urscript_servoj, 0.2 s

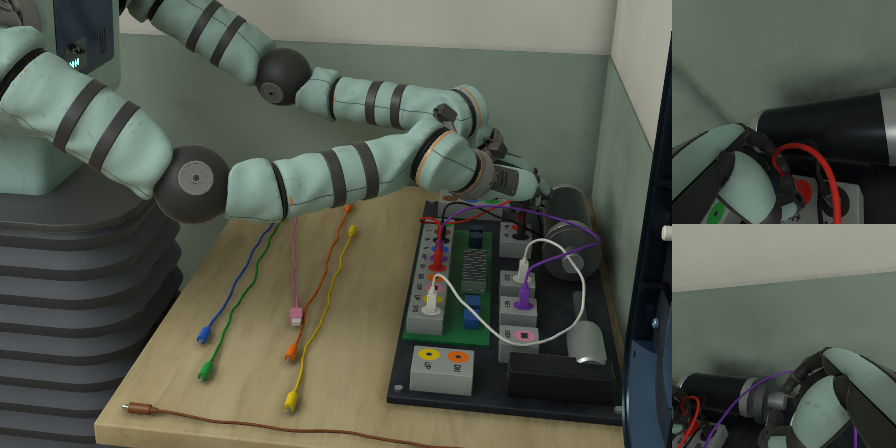R joints 56 10 -23 53 59 -46 57, 664 21 1000, 7 77 -63, 99 -10 -1, 11, tips 15 22 91, 15 56 92, 5 36 62. L joints 56 10 -12 41 14 -72 92, 684 204 903, 19 -18 -97, -71 -71 0, 0, tips 16 -31 88, 17 -48 90, 6 -37 60. Torso joints 332. Base. Camera 615 -1199 1484, -15 90 -40, 99 16 1
servoj([0.9720, 0.1668, -0.4064, 0.9241, 1.0309, -0.8050, 0.9893]) # right
rq_move(219) # right
set_thumb([0.015, 0.022, 0.091]) # right
set_index([0.015, 0.056, 0.092]) # right
set_middle([0.005, 0.036, 0.062]) # right
servoj([0.9704, 0.1739, -0.2090, 0.7195, 0.2360, -1.2591, 1.6128]) # left
rq_move(255) # left
set_thumb([0.016, -0.031, 0.088]) # left
set_index([0.017, -0.048, 0.090]) # left
set_middle([0.006, -0.037, 0.060]) # left
set_torso([0.332])
set_base([0.000, 0.000, 0.0000])

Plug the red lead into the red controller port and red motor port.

servoj([0.9780, 0.1647, -0.4060, 0.9140, 1.0340, -0.8030, 0.9845]) # right
rq_move(220) # right
servoj([0.9756, 0.1714, -0.2172, 0.6852, 0.2294, -1.2301, 1.6128]) # left
set_thumb([0.017, -0.048, 0.079]) # left
set_index([0.019, -0.031, 0.079]) # left
set_middle([0.006, -0.037, 0.057]) # left
set_base([0.000, 0.000, -0.0002])
